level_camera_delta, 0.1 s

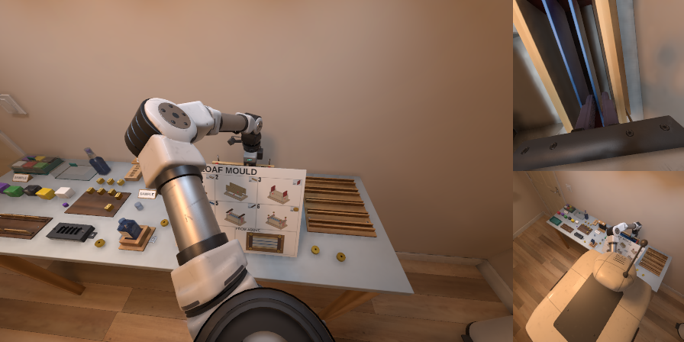R -20 530 569, -1 100 0, 11 0 99, 14. Base. Camera 1487, 0 68 73, 100 0 0

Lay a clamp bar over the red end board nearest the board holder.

R501477500500501500528 B500500500
